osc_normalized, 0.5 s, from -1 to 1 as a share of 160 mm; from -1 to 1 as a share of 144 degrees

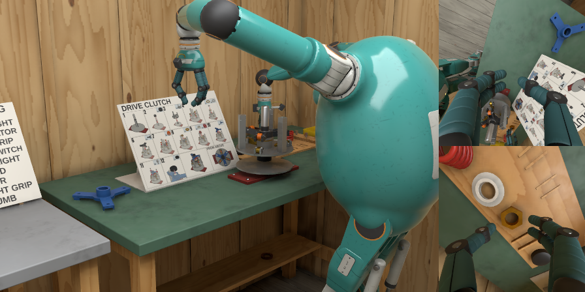R 592 -263 58, 0 0 -100, -77 63 0, 54, tips 0 -36 146, 12 35 147, -12 35 147. L 401 349 314, 1 -1 -100, 97 24 1, 19, tips 0 19 145, 12 -17 147, -12 -17 147. Base. Camera -708 1471 604, 64 -72 -26, -75 -66 -1

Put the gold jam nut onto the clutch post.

[-0.001, -0.005, -0.186, 0.001, -0.001, -0.002, 0.20, 0.000, 0.004, 0.000, 0.000, 0.002, 0.000, 0.000, -0.004, 0.000, 0.000, 0.000, 0.000, 0.000, 0.000, 0.000, 0.70, 0.000, 0.000, 0.000, 0.000, 0.000, 0.000, 0.000, 0.000, 0.000, 0.000, 0.000, 0.000]
